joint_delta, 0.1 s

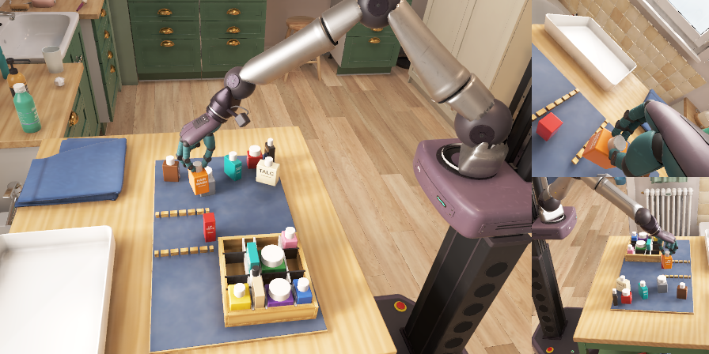R joints 33 53 16 75 22 24 -56, 683 -176 173, 0 0 -100, 98 21 0, 16, tips 15 32 124, 24 62 125, 6 64 125, -10 43 56, -22 41 51. Torso joints 810. Base. Camera 707 745 872, -17 -76 -63, -98 17 6

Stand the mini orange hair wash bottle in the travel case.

R551493578542481536385485t501516495i499492498m500491497r500500500l501500500 B500500500
